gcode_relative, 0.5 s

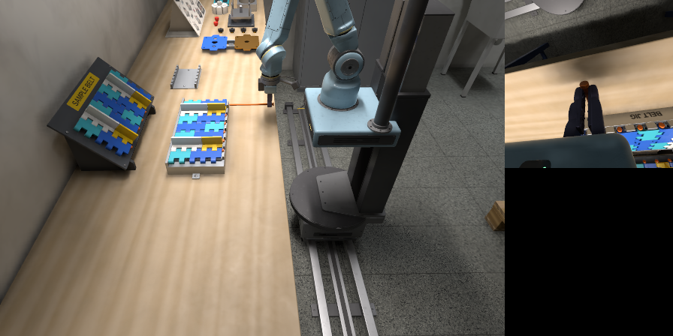R 348 119 66, 0 0 -100, -1 100 0, 6. Base. Camera 407 1194 738, 1 -73 -68, -100 0 -1

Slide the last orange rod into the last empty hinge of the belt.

G91 G1 X4.5 Y-0.8 Z-11.3 A0.0 B0.0 C0.0 S0.0
